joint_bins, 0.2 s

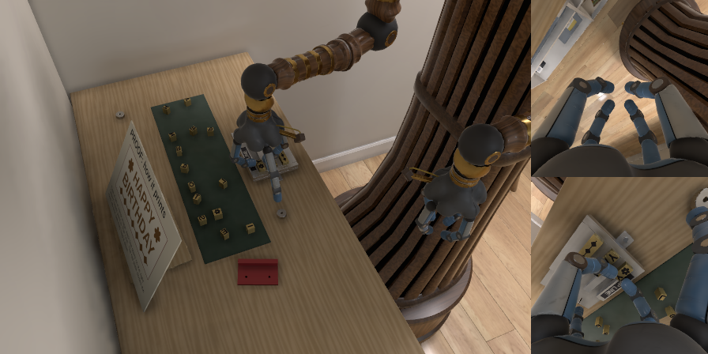R joints -22 -6 6 108 0 -102 19, 479 -137 849, 0 0 -100, 100 -7 0, 17, tips 0 -18 162, 133 0 166, -1 19 164, -133 1 166. L joints -5 -50 1 137 1 -87 94, 177 240 874, 0 0 -100, -1 -100 0, 34, tips 0 27 179, 27 0 179, 0 -27 178, -27 0 179. Torso joints 558. Base. Camera 827 638 1844, -27 -57 -78, -91 42 0

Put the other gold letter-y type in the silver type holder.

128 129 128 132 128 123 128 25 128 128 128 128 128 128 128 128 128 128 128 128 128 128 128 128 128 128 128 45 128 128 128 128 128 128 128 128 128 128 128 128 128 128 128 128
